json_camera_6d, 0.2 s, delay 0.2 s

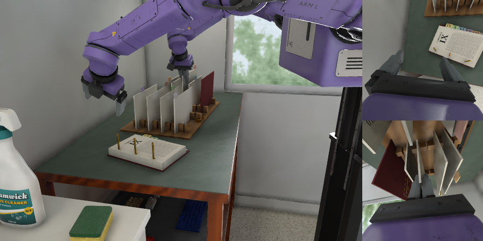R 19 -192 1357, 17 69 71, -94 -10 32, 8. L -220 -54 841, -20 51 84, 87 48 -8, 94. Base. Camera 436, -1 -94 -34
{"right": {"position": [0.019, -0.192, 1.357], "rotation": [-0.292, 0.720, -0.630, -0.941, -0.099, 0.323], "gripper": 0.008}, "left": {"position": [-0.220, -0.054, 0.841], "rotation": [0.447, -0.712, 0.542, 0.872, 0.483, -0.085], "gripper": 0.094}, "base": [0.000, 0.000, 0.000]}

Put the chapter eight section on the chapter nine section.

{"right": {"position": [0.014, -0.303, 1.306], "rotation": [-0.287, 0.723, -0.628, -0.946, -0.109, 0.306], "gripper": 0.000}, "left": {"position": [-0.220, -0.054, 0.841], "rotation": [0.447, -0.712, 0.542, 0.871, 0.483, -0.084], "gripper": 0.094}, "base": [0.000, 0.000, 0.000]}
